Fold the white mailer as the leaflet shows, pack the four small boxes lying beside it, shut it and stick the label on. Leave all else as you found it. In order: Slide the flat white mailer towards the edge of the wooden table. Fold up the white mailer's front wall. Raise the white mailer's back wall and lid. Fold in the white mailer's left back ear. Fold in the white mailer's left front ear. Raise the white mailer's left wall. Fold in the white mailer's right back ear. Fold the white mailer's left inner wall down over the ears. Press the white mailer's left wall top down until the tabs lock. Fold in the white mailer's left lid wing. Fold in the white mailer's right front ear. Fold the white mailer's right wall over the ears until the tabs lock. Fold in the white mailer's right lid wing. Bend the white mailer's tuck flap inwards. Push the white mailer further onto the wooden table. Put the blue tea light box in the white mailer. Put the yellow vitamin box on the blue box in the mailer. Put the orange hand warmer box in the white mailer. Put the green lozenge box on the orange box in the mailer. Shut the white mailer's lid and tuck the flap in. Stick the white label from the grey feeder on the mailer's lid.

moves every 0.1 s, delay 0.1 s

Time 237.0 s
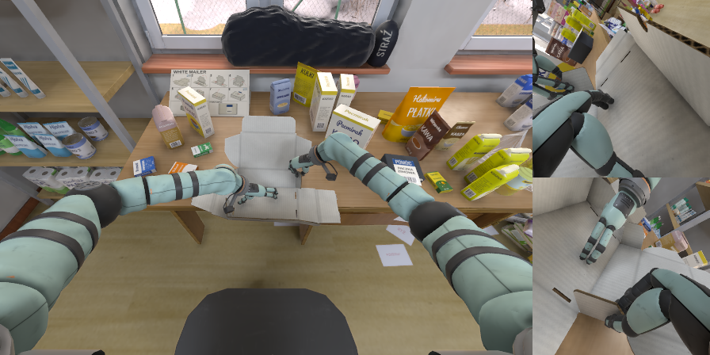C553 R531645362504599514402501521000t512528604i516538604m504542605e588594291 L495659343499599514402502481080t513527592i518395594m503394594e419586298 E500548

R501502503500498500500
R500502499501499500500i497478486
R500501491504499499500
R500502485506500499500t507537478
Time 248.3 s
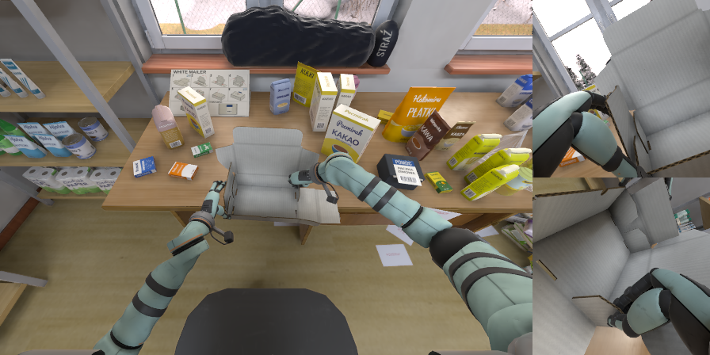C553 R530646350506595531402500518000t511530604i518538604m503541603e598600280 L471636330532580551516548414080t512514602i518406602m504408605e423624225 E500548

L499495502496500499500t501481503i499514503m500507500
Lt501462504i499526505m500514501
Lt501464502i500524504
Lt501481502i500513503
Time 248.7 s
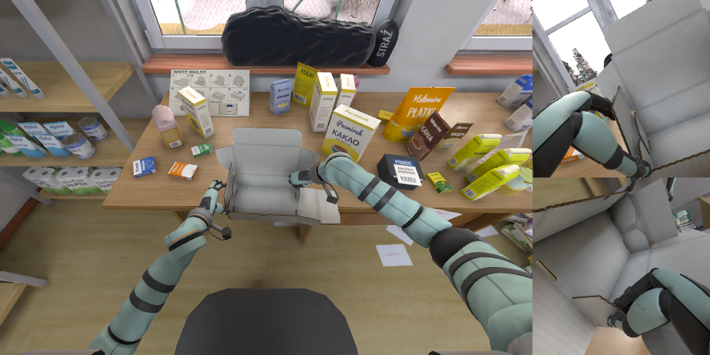C553 R530646350506595531402500518000t511530604i518538604m503541603e598600279 L471635330533582548517545412059t513493605i517423607m504419606e422624227 E500548

Lt499521498i501485497m500492499
Lt499533495i502478494m500487499
Li502477493
Lt500512497i502484493
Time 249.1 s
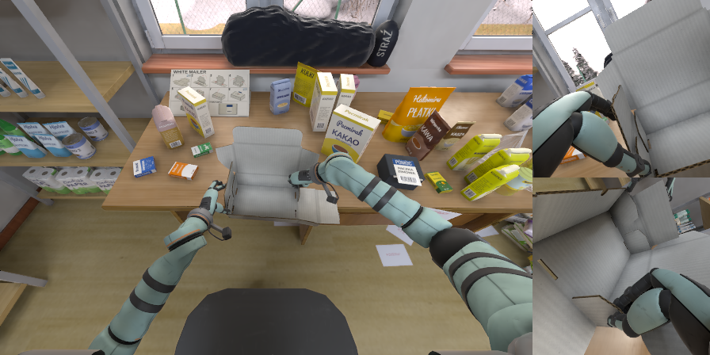C553 R530646350506595531402500518000t511530604i518538604m503541603e598600280 L471635330533582548517545412079t513506604i517414605m504414605e422624227 E500548

Lt500501500i501489495
hold
Lt500498501i501496498
Li501499499
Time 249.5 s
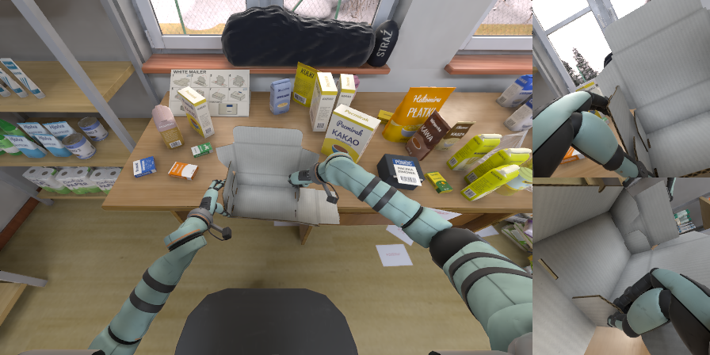C553 R530646350506595531402500518000t511530604i518538604m503541603e598600279 L471635330533582548517545412080t513512603i518404601m504410605e422624227 E500548

L500499501499501500500t500504497i501494496m500495497
L501499500497503500500t500506497i501492495m500494497
L501499499496504500500i500492494
L501499499496504500500i500494495
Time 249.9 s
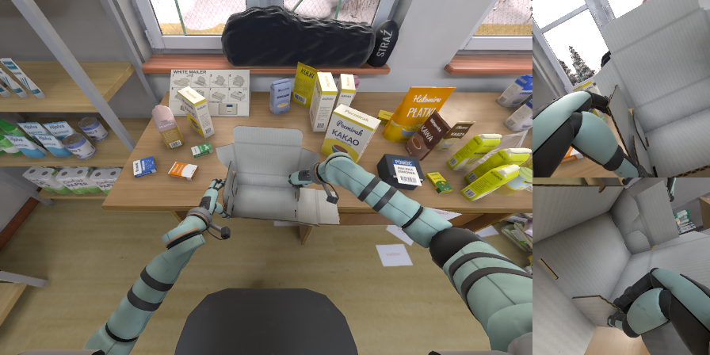C553 R530646350506595531402500518000t511530604i518538604m503541603e598600280 L471635330534583544514542410080t513515601i518401600m503406603e421623228 E500548

L501499499496504500500t500501499i500496495
L501499499496504500500i501498496
L502500500499504501500
L504504501508504502500i501501498
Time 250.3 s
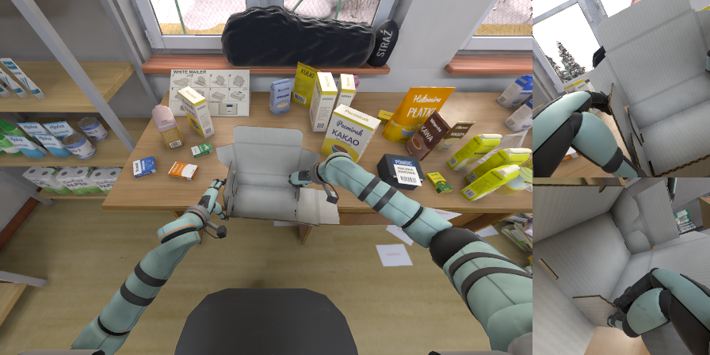C553 R530646350506595531402500518000t511530604i518538604m503541603e598600279 L472635329537585538509537408080t513517600i518398596m503405602e416622231 E500548

L506506502514501503500i501502501
L509506502515495502500i501503502
L510505502514490500500i501501501m500501500e547510473
L511505503512486499500t500494502i500497498m500503500e553507476
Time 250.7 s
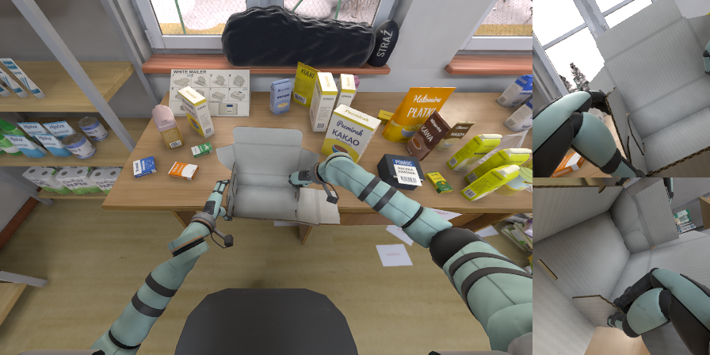C553 R531646350506595531402500518000t511530604i518538604m503541603e598600279 L474637330532577555510555417080t512517599i518400596m503404602e422624225 E500548

L511505504511485499500t501492503i500498499m500504501e557503480
L511505504511485499500t501492503i500499500e558499484
L511504504508487499500t501497502i500499500m500501501e547497491
L507501503504493499500
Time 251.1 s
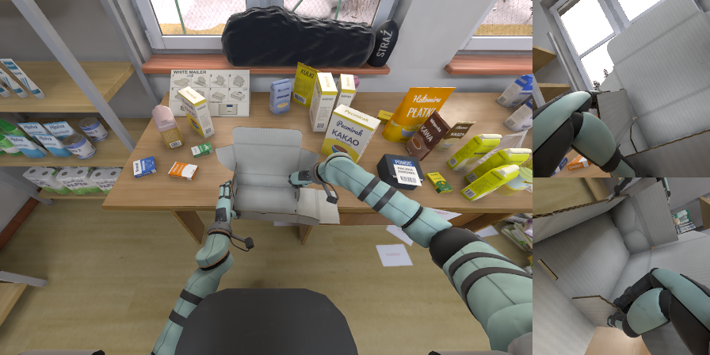C553 R530646350506595531402500518000t511530604i518538604m503541603e598600280 L478639332520566572528567431080t511512601i517398595m503408603e446625217 E500548

Lt502499500
Lt503498501i500501501m500501501
Lt503496501i500502501m500502501
hold
Lt503497501e492502504
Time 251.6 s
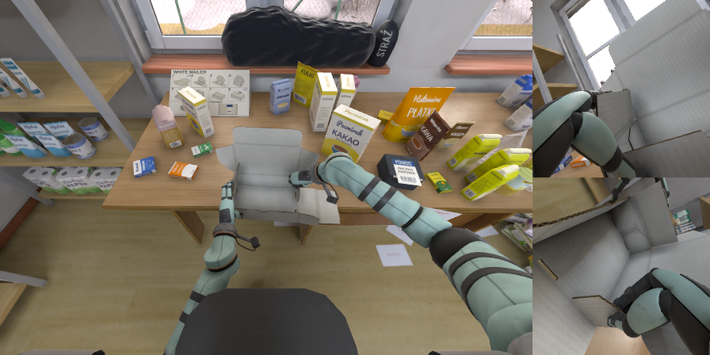C553 R530646350506595531402500518000t511530604i518538604m503541603e598600280 L479640332518565574531568433080t510513601i517398596m503409604e452625216 E500548

L501499502e469505514
Le452505525
Le448501533
Li501501501e450497538
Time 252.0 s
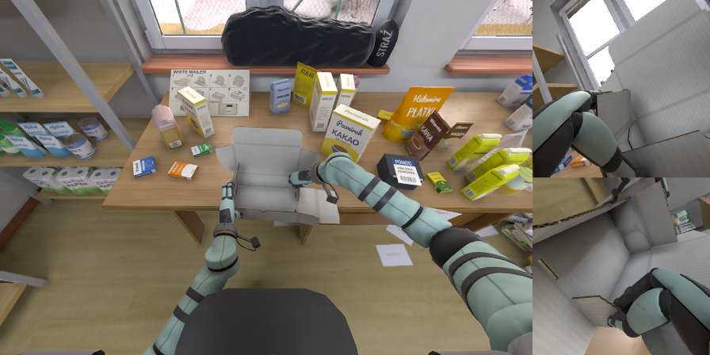C553 R530646350506595531402500518000t511530604i518538604m503541603e598600280 L479639332518565574531568433080t509512601i517399596m503410604e440626221 E500548

Lt503497501e455492542
Le460488546
Lm500501500e466484548
Le473481549
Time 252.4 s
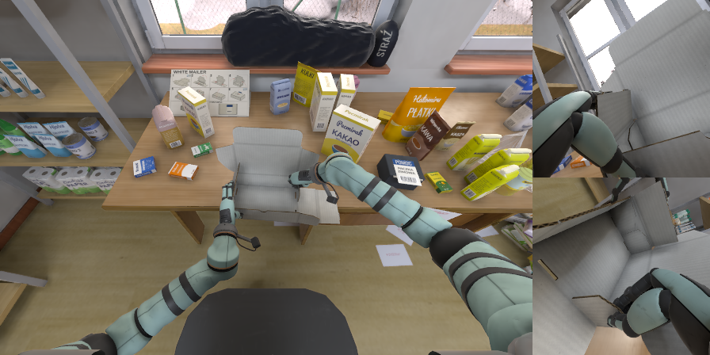C553 R531646350506595531402500518000t511530604i518538604m503541603e598600280 L479639332518565574531568434080t509512601i518400597m503410604e420623239 E500548

Le479478549
L501500502e487481541
L505501502501500497500e498491522
L510502502501500495500e507501507
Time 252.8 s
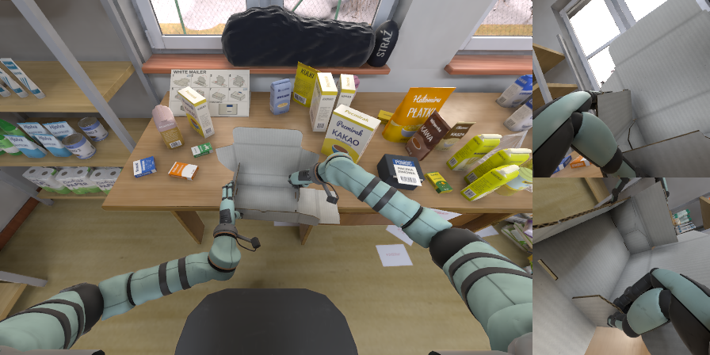C553 R531646350506595531402500518000t511530604i518538604m503541603e598600279 L480640332518564574531568434080t509511601i518400597m504410604e410614258 E500548

L513502501500498496500t506498501e512506501
L513503502499496497500
L514503502497494498500t508499501m501503501
L514503502495493500500
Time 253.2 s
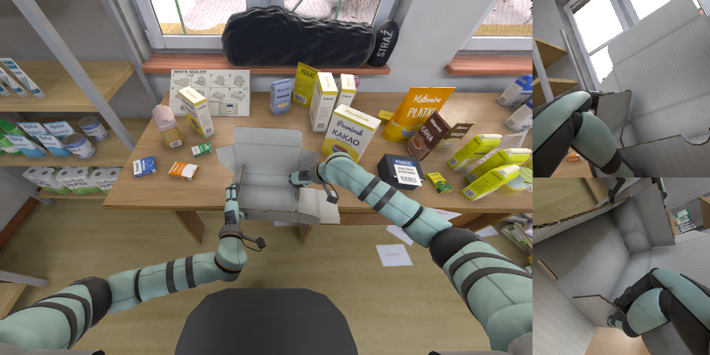C553 R531646350506595531402500518000t511530604i518538604m503541603e598600280 L484641331520564575536566434080t506510601i518400597m502408603e415616260 E500548

L515504502494492500500
L515504502493490501500
L514503502492489502500
L513503503490489502500
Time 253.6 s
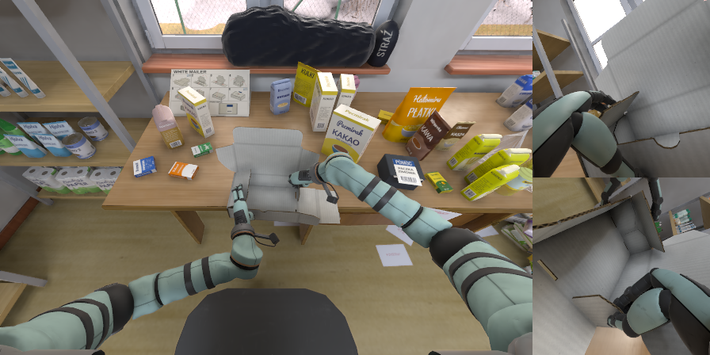C553 R531646350506595531402500518000t511530604i518538604m503541603e598600280 L489642331511570571544560433080t507511601i518400597m501407603e426621257 E500548

L513503503489489502500
L511503502491490502500e531503500
L507502502495494501500e517500502
Lt507499501e506500501
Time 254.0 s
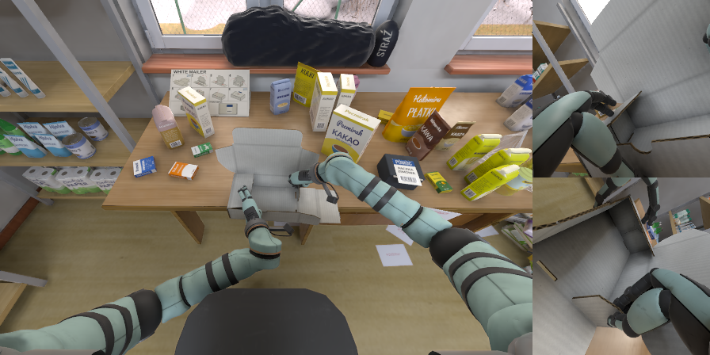C553 R531646350506595531402500518000t511530604i518538604m503541603e598600280 L492644331498580560552552433080t507511601i518400597m502406603e439623255 E500548

hold
hold
hold
L505506502495497503500
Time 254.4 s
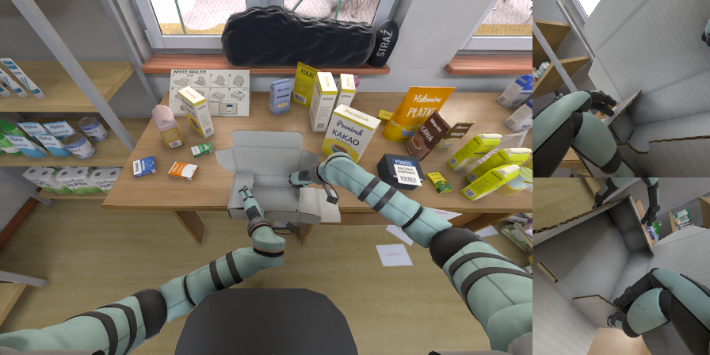C553 R531646350506595531402500518000t511530604i518538604m503541603e598600280 L493644331497580559553552433080t507511601i518400597m502406603e440623255 E500548

L507510501491496505500
L504508500489502502500
L498503499488509498500t503498501m501505501
L493500498487512496500
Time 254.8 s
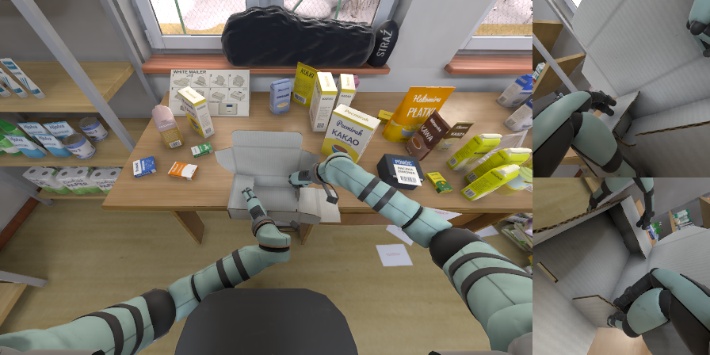C553 R530646350506595531402500518000t511530604i518538604m503541603e597600279 L494647330493586551551547428080t511510602i518400597m503405603e444623255 E500548

L492500497487513495500i500501500m500501499
L492500497487514496500t500498501i500502501m500501500e472495506
L494499498490511497500t500497501m500502500e477494507
L497499500494505498500t500496501i500502501e489497504
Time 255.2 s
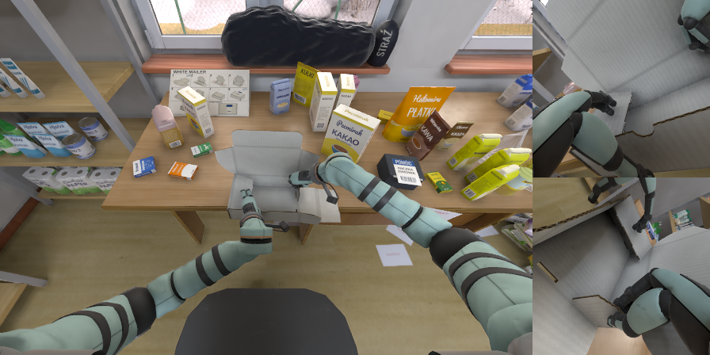C553 R530646350506595531402500518000t511530604i518538604m503541603e598600279 L492647328506594534537530412080t512509602i518401597m504405602e433622257 E500548

Lt500495501i500502501m500503501
L499501501t500495501i500503501m499504501
R500499501500500500500 L500499501500500500500t500495501
Lt501496501i500503501
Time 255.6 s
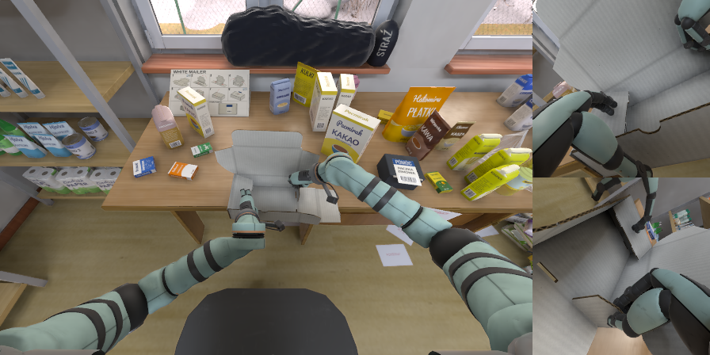C553 R530646350506595531402500518000t511530604i518538604m503541603e598600279 L491646328509595530534525409080t512504604i518403598m504406602e430622258 E500548

Lt501496501m500504501
Li500502501
L499500498
Lt500517495i500499501m499496499
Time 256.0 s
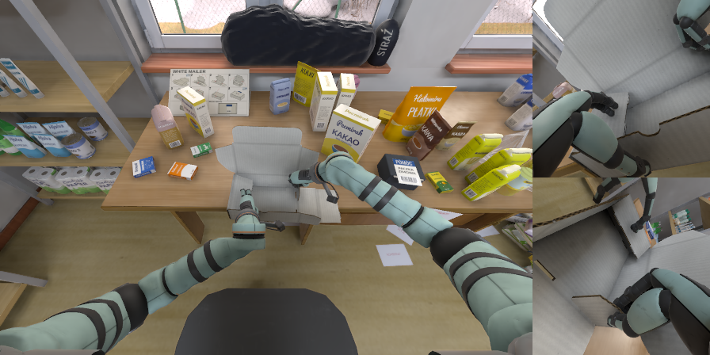C553 R530646350506595532402500518000t511530604i518538604m503541604e598600278 L491646327509595530534526409080t513500605i518406599m504408603e430622257 E500548

Lm499495499
Ri496477485m501489494
R500504496 L498500499499500499500m499497499
R500507493498500500500 L496501498497502499500
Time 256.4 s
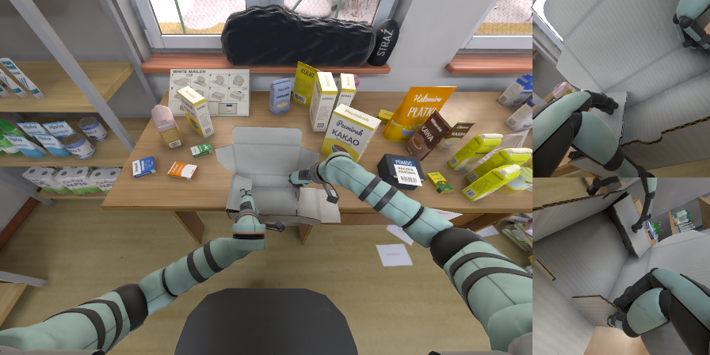C553 R530646350506595532402500518000t511530604i518538604m503541604e598600279 L491646327509595530534526409080t513514601i518405600m504403602e430622257 E500548

R501508493 L493502497495506499500
L491501498495512499500
L489499499495516500500m497501501
L488499499494518500500m497501501
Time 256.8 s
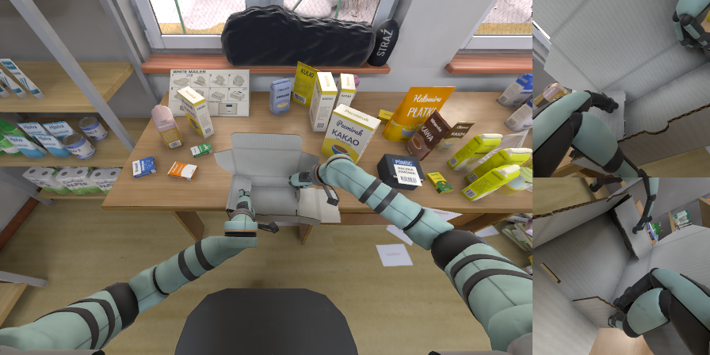C553 R530647349505595532402499518000t510530604i518538604m504541604e598600278 L489647326513596524524521405080t513517600i518405600m505402601e424620258 E500548

L488499500494518500500m497502501e465479516
L489499500494518499500e467476517
L490499501495518501500t500497502i500502502m499505503e471476516
L491498503497518503500m500505503e477476517
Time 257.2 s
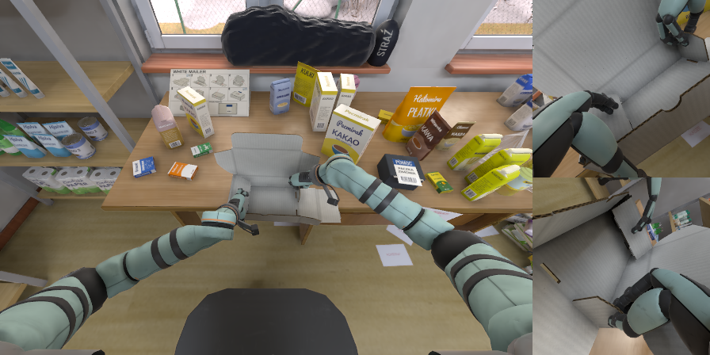C553 R531647348505595532402500518000t510530604i518538604m504541604e598600278 L485647326518598512497513401080t513517600i518405600m503403601e409611264 E500548

L492498504498517505500t500497502i500503502m500504502e481476518
L492498504498517505500t500496501i500503501m500504501e484476517
L492499504498518505500t500488503i500508503m500506501
L492499505499518506500t500481503i500512503m499508501
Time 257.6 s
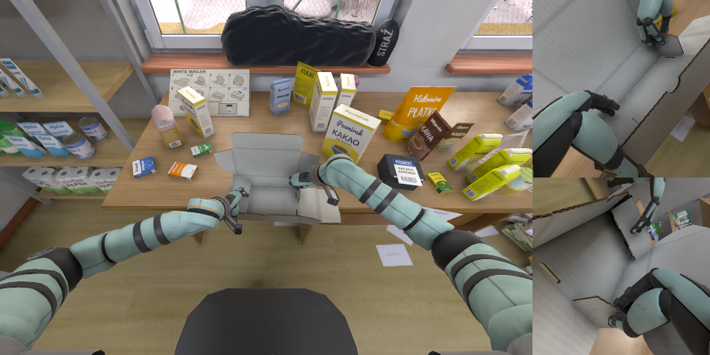C553 R531647348505595532402500518000t510530604i518538604m504541603e599600278 L481646327514599505470509405080t513513602i518408602m504407604e401601271 E500548

L492498505499518506500t500483503i500511503
L493498504498518505500t500488502i500508502m499506501
L493498504498518505500t500515497i500491498m499497500
L492498505499518506500t499521495
